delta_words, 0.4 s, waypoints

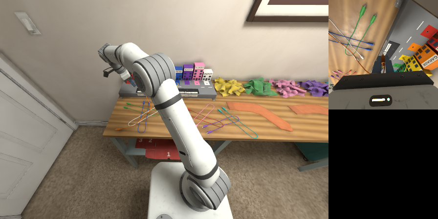R -199 433 592, 30 93 20, -43 -6 90, 11. Base. Camera 578, 0 76 65, 100 0 0

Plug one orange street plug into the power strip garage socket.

R right 16 down 3 away 59 tipaway 3 ccw 3 tipright 11 close 10 B500500500
